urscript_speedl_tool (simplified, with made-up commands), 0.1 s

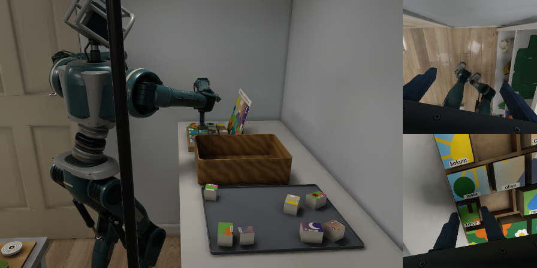R 10 567 1676, 0 100 0, 7 0 -100, 38. L -414 439 1728, 0 100 -1, 98 0 -19, 110. Base. Camera 630, 0 35 94, 100 -1 0

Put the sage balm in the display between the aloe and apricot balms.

right: speedl(in_tool([0.035, 0.167, -0.111, 0.00, 0.00, 0.55]), a=5)
right: rq_move(167)
left: speedl(in_tool([0.000, 0.000, 0.000, 0.00, 0.00, 0.00]), a=5)
left: rq_move(0)
set_base([0.000, 0.000, 0.00])
